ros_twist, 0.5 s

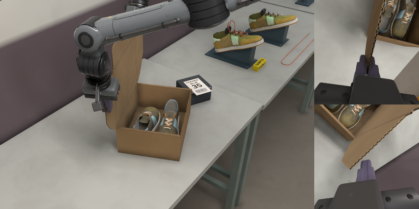R 567 -181 282, 19 50 -84, 63 59 50, 0. L 612 272 270, -4 -34 -94, -99 13 0, 7. Base. Camera 437 1156 930, 2 -81 -59, -100 -2 0

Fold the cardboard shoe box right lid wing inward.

right_twist: {linear: {x: -0.131, y: 0.044, z: 0.001}, angular: {x: 0.03, y: 0.25, z: -0.12}}
right_gripper: {position: 0.001}
left_twist: {linear: {x: -0.094, y: -0.016, z: 0.001}, angular: {x: 0.00, y: 0.00, z: 1.09}}
left_gripper: {position: 0.006}
cmd_vel: {linear: {x: 0.000, y: 0.000}, angular: {z: 0.000}}
